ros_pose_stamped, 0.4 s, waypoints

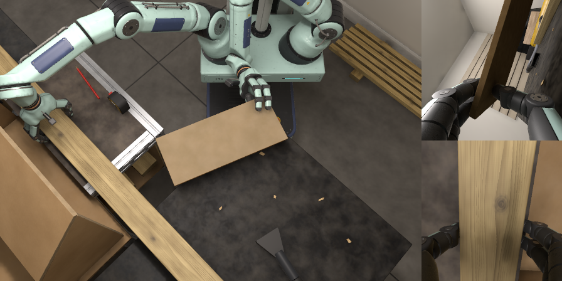R 473 -746 965, 0 0 -100, 71 -71 0, 88, tips 0 -57 177, 15 53 178, -15 53 178. L 447 -48 1028, 90 21 39, 43 -21 -88, 3, tips 0 10 175, 15 -11 178, -15 -19 180. Camera 961 -200 2164, -34 -1 -94, 0 100 -1
right_pose: {position: {x: 0.4731, y: -0.7458, z: 0.9646}, orientation: {x: 0.924, y: 0.383, z: 0.001, w: 0.001}}
right_gripper: {position: 0.0884}
right_thumb: {thumb_x: 0.0000, thumb_y: -0.0575, thumb_z: 0.1767}
right_index: {index_x: 0.0152, index_y: 0.0535, index_z: 0.1779}
right_middle: {middle_x: -0.0152, middle_y: 0.0534, middle_z: 0.1779}
left_pose: {position: {x: 0.4467, y: -0.0480, z: 1.0281}, orientation: {x: -0.481, y: 0.273, z: -0.611, w: 0.566}}
left_gripper: {position: 0.0031}
left_thumb: {thumb_x: 0.0000, thumb_y: 0.0105, thumb_z: 0.1745}
left_index: {index_x: 0.0152, index_y: -0.0112, index_z: 0.1782}
left_middle: {middle_x: -0.0152, middle_y: -0.0189, middle_z: 0.1804}

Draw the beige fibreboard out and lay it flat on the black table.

right_pose: {position: {x: 0.4732, y: -0.7437, z: 0.9646}, orientation: {x: 0.924, y: 0.383, z: 0.001, w: 0.000}}
right_gripper: {position: 0.0739}
right_thumb: {thumb_x: 0.0000, thumb_y: -0.0261, thumb_z: 0.1719}
right_index: {index_x: 0.0152, index_y: 0.0256, index_z: 0.1738}
right_middle: {middle_x: -0.0152, middle_y: 0.0255, middle_z: 0.1738}
left_pose: {position: {x: 0.4367, y: 0.0220, z: 1.0081}, orientation: {x: -0.516, y: 0.192, z: -0.530, w: 0.645}}
left_gripper: {position: 0.0000}
left_thumb: {thumb_x: 0.0000, thumb_y: -0.0122, thumb_z: 0.1639}
left_index: {index_x: 0.0152, index_y: 0.0103, index_z: 0.1666}
left_middle: {middle_x: -0.0152, middle_y: 0.0169, middle_z: 0.1606}
